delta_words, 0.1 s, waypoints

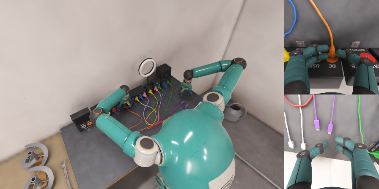R 297 903 851, 4 99 12, -81 -4 58, 17, tips 0 -17 144, 12 17 146, -12 17 146. L -191 954 786, -10 98 15, -85 -1 -52, 16, tips 0 18 130, 12 -15 131, -12 -15 131. Base. Camera 994, -4 72 69, 100 6 0

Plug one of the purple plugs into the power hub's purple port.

R left 12 down 15 near 17 cw 12 tipleft 1 open 9t500495502i500504501m500504501 L right 3 up 19 near 8 tipaway 0 open 6t500503499i500495500m500495499 B500499500
